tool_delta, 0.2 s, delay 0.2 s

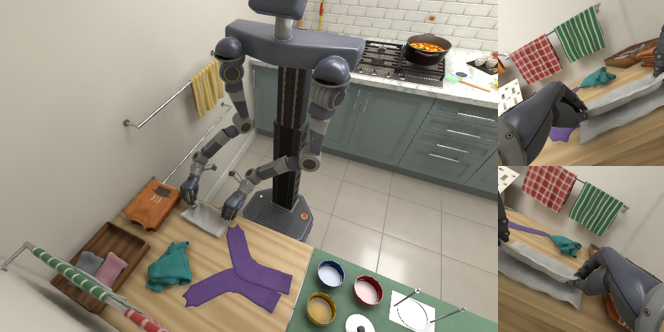R -350 1068 711, -3 80 -60, -36 -56 -74, 0, tips 15 38 125, 20 51 126, 4 53 126, -13 47 122, -28 48 109. L -182 1068 630, -46 80 -39, 37 56 74, 0, tips 14 -40 125, 20 -53 126, 3 -49 126, -13 -47 122, -27 -49 109. Base. Camera 1899, -4 75 66, 100 6 0

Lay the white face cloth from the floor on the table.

R499478504499501500500t502524490i500486495m501492496r500500500l500500500 L499520504501500500500t503474489i500514494m502508495r500500500l500500500
